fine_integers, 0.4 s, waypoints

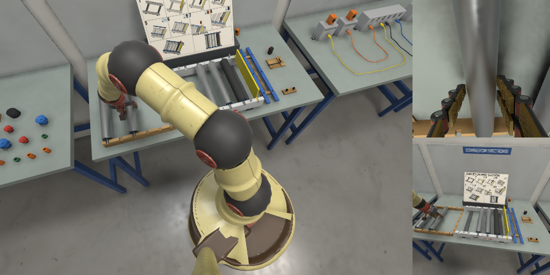R 741 98 52, 38 -15 -91, 37 93 0, 52. Base. Camera 29 155 901, 34 -28 -90, -62 -78 1
74073,9844,5182,5105,26817,-1108,5199,0,0,0

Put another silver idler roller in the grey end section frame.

73949,9827,4639,5091,26804,-1094,5197,-1,0,0
